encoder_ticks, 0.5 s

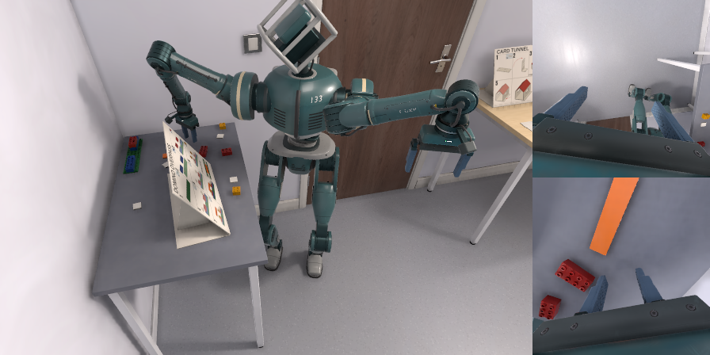R joints -23 128 -101 123 77 32 35, -45 -528 48, 0 -1 -100, -45 -89 1, 48. L joints 110 -20 72 86 71 115 107, 424 391 377, 0 0 -100, 0 -100 0, 110. Torso joints 367. Base. Camera 1144 105 947, -72 -16 -67, -20 98 -3
1787,3510,898,3453,2921,2417,2441,48,3303,1818,2867,3023,2856,3359,3266,110,367,0,0,2048

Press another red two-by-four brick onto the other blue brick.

1846,3572,953,3634,3180,2300,1812,48,3302,1818,2867,3025,2856,3359,3265,110,368,0,0,2048
